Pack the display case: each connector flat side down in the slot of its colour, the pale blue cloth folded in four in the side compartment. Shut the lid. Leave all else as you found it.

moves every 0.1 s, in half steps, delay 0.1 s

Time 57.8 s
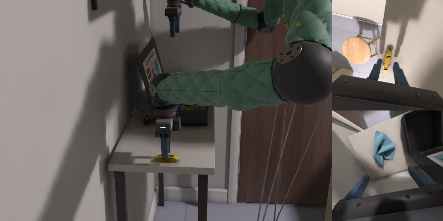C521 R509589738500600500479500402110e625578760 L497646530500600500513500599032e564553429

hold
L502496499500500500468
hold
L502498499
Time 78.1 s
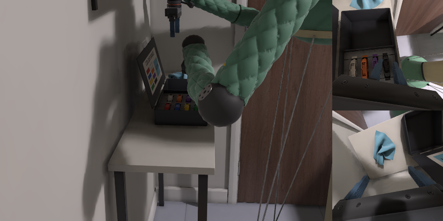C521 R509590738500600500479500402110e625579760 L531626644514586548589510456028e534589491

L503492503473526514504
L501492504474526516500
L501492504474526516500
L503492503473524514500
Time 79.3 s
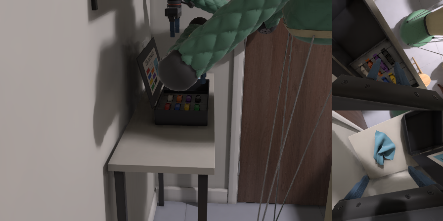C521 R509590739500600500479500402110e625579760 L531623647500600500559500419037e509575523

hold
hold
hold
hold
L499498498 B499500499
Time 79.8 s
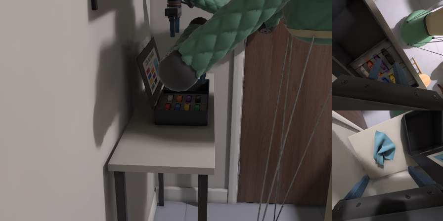C521 R509590739500600500479500402110e625579760 L531623647500600500559500419034e509575523

L498498494 B499501497
L495496493501498502500 B498502495
L493496492501496502500 B498502493
L490498491500496500500 B497503491
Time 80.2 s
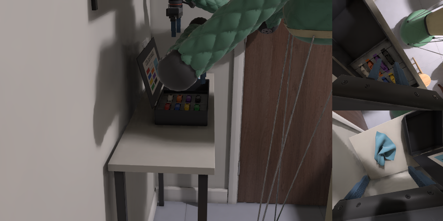C521 R511590739500600500478500402110e627579759 L531623647500600500559500419034e508575523

L489498489500496500500 B497504490
L487498488500496500500 B496504488
L483498485500494500500 B495504486
L483498485500494500500 B495505485
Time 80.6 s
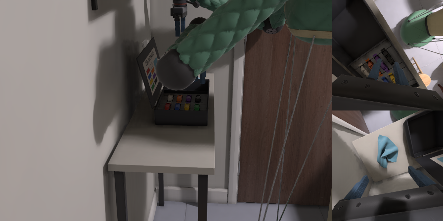C521 R516590741500600500475500403110e633579758 L531623647500600500559500419034e507575523

L483496485500494500500 B495505484
L480496483500492500500 B494506482
L477498482500492500500 B493506481
L476498480500492500500 B493507479
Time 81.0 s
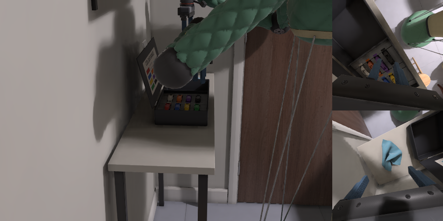C521 R525590745500600500470500404110e642579756 L531623647500600500559500419034e505574524

L475498479501492502500 B493507478
L474496479501492502500 B492507478
L473498478500490500500e503500480 B492507477
L472498477500490500500 B492508476
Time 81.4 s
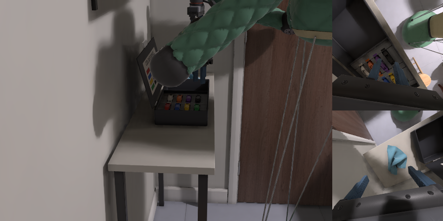C521 R538590748500600500464500407110e654579752 L531622647500600500559500419034e503572524

L471498477500490500500 B492508475
L468496477500490500500 B491508474
L470498476500490500500 B491509474
L471498476500490500500 B491509474
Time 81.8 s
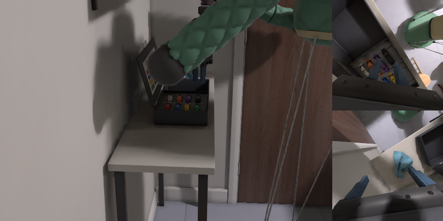C521 R552590752500600500458500409110e668578747 L531623647500600500559500419034e501572525

L470496476500490500500 B492508475
L467498476500490500500 B491508474
L469498477501490502500 B491508474
L470498475501490502500 B491509474
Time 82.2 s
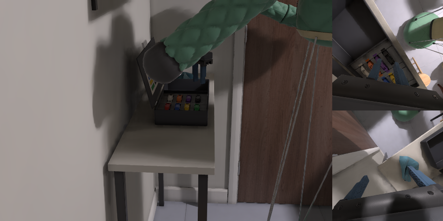C521 R566590754500600500451500413110e682578741 L531623647500600500559500419034e498570525

L471496475500490500500 B492509475
L471498477500490500500 B492508476
L471498477500490500500 B492507476
L472498479500490500500 B492507477
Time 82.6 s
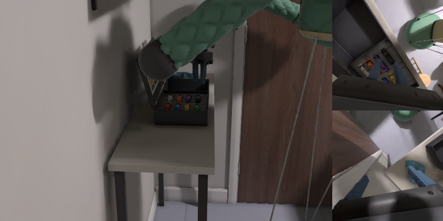C521 R580589754500600500445500416110e695578733 L531623647500600500559500419034e495569526

L473496481500490500500 B492508477
L475498479500492500500 B493507479
L475498479500492500500 B494507480
L476498481500492500500 B494506481
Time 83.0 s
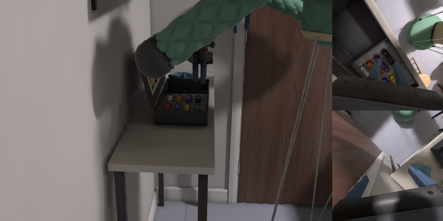C521 R593589755500600500440500420110e706578726 L531623647500600500559500419034e492567527

L477498483500494500500 B494506482
L481498485500494500500 B494505483
L484498485500494500500 B495505484
L485498486500494500500 B495504486
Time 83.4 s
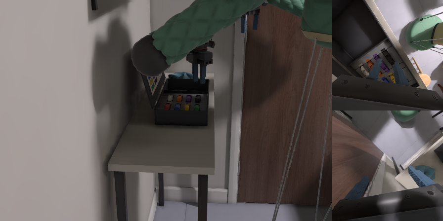C521 R603590754500600500436500423110e715578719 L531623647500600500559500419034e490566528

L485498487500496500500 B496504488
L487498488500496500500 B496504490
L488498489 B497503492
L492498491502498501500 B498502493
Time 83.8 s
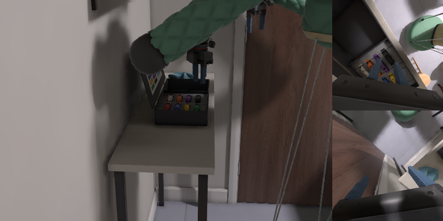C521 R610590754500600500433500425110e721578715 L531623647500600500559500419034e488565528

L495498493502498501500 B498502495
L498498496500498500500 B499501497
hold
hold
